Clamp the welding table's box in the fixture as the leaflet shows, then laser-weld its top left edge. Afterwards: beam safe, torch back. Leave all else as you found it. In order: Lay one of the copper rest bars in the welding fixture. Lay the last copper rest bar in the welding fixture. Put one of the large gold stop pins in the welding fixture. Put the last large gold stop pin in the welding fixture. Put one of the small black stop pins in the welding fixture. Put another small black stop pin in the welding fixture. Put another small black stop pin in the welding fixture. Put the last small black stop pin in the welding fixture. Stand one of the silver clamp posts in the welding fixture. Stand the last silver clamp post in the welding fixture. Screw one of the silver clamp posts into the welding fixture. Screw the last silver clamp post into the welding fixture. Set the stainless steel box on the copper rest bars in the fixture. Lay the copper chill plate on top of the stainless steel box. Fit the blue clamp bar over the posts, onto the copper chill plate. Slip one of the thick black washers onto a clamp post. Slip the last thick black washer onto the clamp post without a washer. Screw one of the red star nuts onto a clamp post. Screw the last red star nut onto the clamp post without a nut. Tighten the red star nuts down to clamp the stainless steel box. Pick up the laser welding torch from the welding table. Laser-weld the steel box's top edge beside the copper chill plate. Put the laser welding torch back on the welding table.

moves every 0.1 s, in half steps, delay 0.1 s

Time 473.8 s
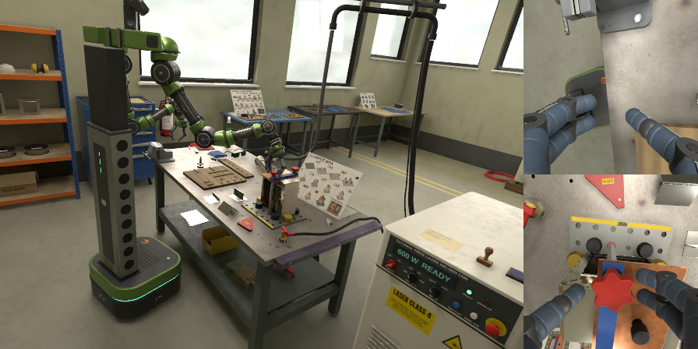C521 R528645644500600500426500567052t500465646i512534647m488534646e432612663 L359657798474596488587529541030t500524646i512477647m488477647e299628743

hold
R498498499500502500500t500505500i500495500m500495500
hold
Rt500505500i500495500
R496498500501504498500t500505500i500495500m500496500
R496498500501510498500t500505500i500495500m500496500
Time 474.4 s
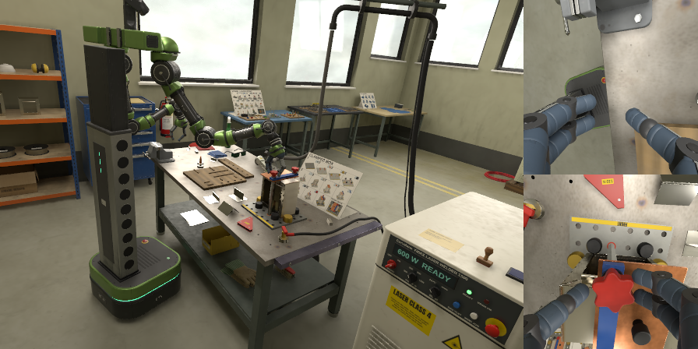C521 R528645644500600500427500568042t500470646i512529647m488530646e432612663 L359657799474596488587529541030t500524646i512477647m488477647e299628743

R496498500500520500500t500505500i500500499m500501500
R498498499500538500500t500505500i500501500m500501500
R498498499500556500500t500501500i500499500m500499500
R496498500500570500500t500513496i500489498m500489498
R494498499500574500500t500524490i500479494m500478494
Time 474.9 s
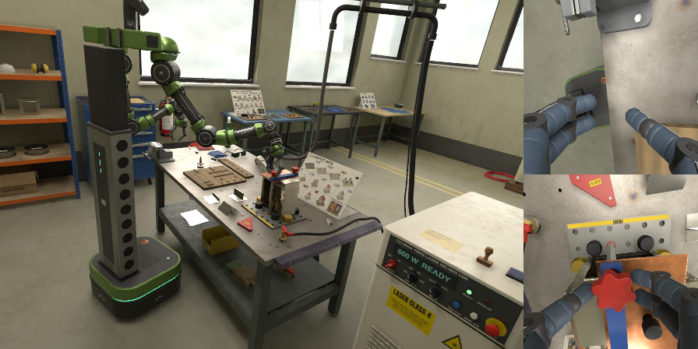C521 R528645644500600501449499586036t500475646i512527647m488528646e435610664 L359657798474596488587529541030t500524646i512477647m488477647e299628743

R493496500499576502500t500532484i500473491m500473491
R491496499499576502500t500532484m500477492
R488496500499578502500i500474490
R488496500500580500500i500473490m500479493
R494496501500580500500t500530485m500476492
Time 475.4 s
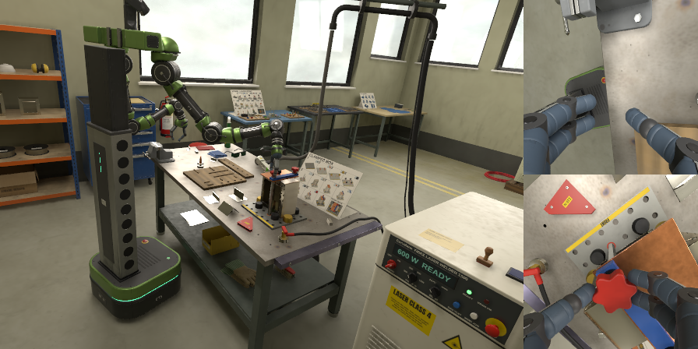C521 R527645644500600501501499600031t500477644i512524646m488527646e442604665 L359657798474596488587529541030t500524646i512477647m488477647e299628743

R498496499500574500500t500529486i500477491
R503496499499554502500i500479492m500474491
R506494499498532499500
Ri500481493m500471490
hold
